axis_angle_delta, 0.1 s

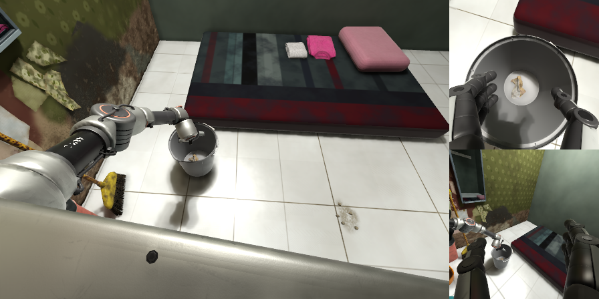R 360 -259 1100, 72 68 -15, 69 -67 28, 126, tips 0 -75 145, 23 74 147, 0 74 147, -23 74 147. L 698 290 324, 49 17 -85, 32 -95 0, 92, tips 0 55 145, 23 -54 147, 0 -54 147, -23 -53 147. Base. Camera 119 12 1154, 53 9 -84, 17 -99 0

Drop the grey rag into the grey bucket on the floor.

right position: 0.0 0.0 0.0
left position: -2.1 -0.7 3.6; rotation: 0.13 0.99 0.04 0.2; gripper: 12.1; thumb: 0.0 1.9 -0.1; index: 0.0 -1.4 0.0; middle: 0.0 -1.3 0.0; ring: 0.0 -1.4 0.0
base: 0.0 0.0 0.0
